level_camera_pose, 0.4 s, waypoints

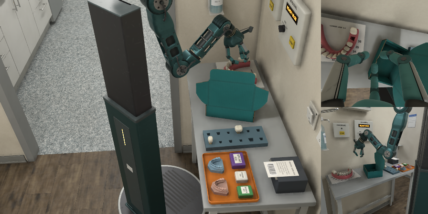R 326 921 1450, 37 92 -12, -35 1 -94, 30, tips 0 -23 153, 20 12 153, -20 12 153. Base. Camera 1135, -5 63 77, 100 7 0
R581730613537592488465501406030t500500500i500500500m500500500 B500500500

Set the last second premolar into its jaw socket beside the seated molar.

R580713593537591517433539437030m499500500
